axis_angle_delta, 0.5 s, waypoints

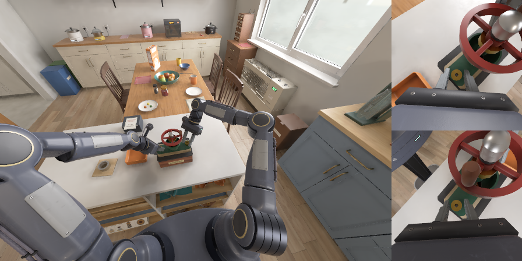R 512 -68 122, -38 41 -83, 74 68 -1, 35. L 511 88 123, 38 -40 -83, -74 -68 -1, 35. Base. Camera 52 -17 720, 66 -15 -73, -22 -98 0

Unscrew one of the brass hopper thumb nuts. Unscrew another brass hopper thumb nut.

right position: -0.1 -0.1 0.0; rotation: 0.00 -0.01 -1.00 52.4
left position: 0.1 0.1 0.0; rotation: 0.00 0.00 -1.00 52.6
base: 0.0 0.0 0.0
